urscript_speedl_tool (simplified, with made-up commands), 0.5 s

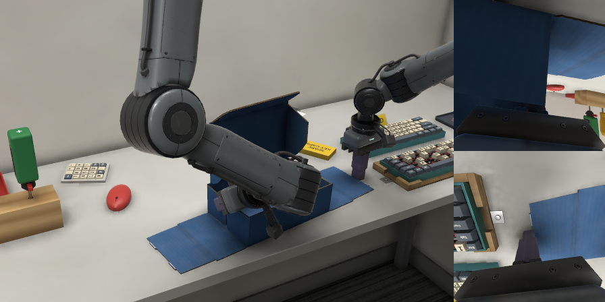R 339 706 1223, 0 100 0, -81 0 -59, 0. L -1 661 1012, -45 62 64, -82 0 -58, 2. Base. Camera 1518, 1 47 88, 100 -1 0

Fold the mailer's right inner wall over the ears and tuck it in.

right: speedl(in_tool([-0.001, 0.008, -0.028, 0.00, 0.00, 0.00]), a=5)
right: rq_move(255)
left: speedl(in_tool([0.000, 0.000, 0.000, 0.00, 0.00, 0.00]), a=5)
left: rq_move(253)
set_base([0.000, 0.000, 0.000])
